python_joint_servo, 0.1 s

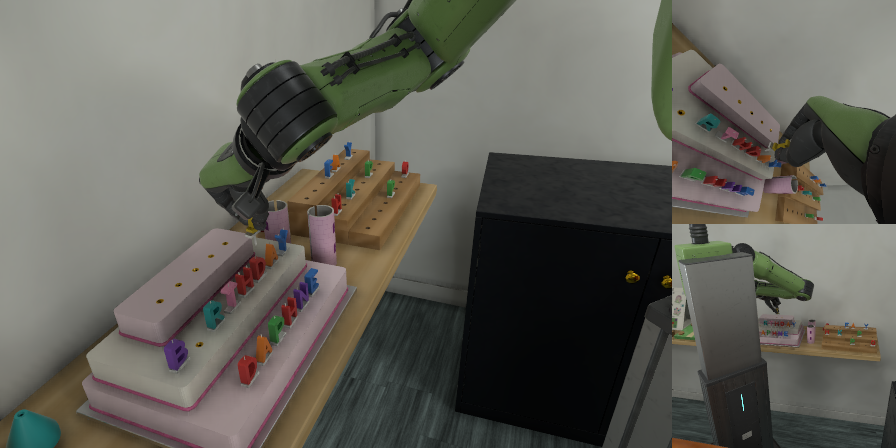R joints -29 56 137 -113 74, 258 -440 194, -29 -34 -89, 58 -81 12, 0, tips 15 37 124, 16 58 125, 7 45 65, -10 42 57. Torso joints 812. Base. Camera 367 102 478, -33 -81 -48, -91 40 -4
arm.servo_j([-0.499, 0.978, 2.389, -1.969, 1.283])
arm.gripper.move(0.000)
arm.move_thumb(0.015, 0.037, 0.124)
arm.move_index(0.016, 0.058, 0.125)
arm.move_middle(0.007, 0.045, 0.065)
arm.move_ring(-0.010, 0.042, 0.057)
torso.move(0.812)
base.move(0.000, 0.000, 0.000)

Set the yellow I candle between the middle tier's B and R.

arm.servo_j([-0.491, 0.974, 2.391, -1.975, 1.275])
arm.move_thumb(0.016, 0.044, 0.122)
arm.move_index(0.017, 0.051, 0.123)
arm.move_ring(-0.010, 0.041, 0.058)
base.move(0.000, 0.000, 0.083)
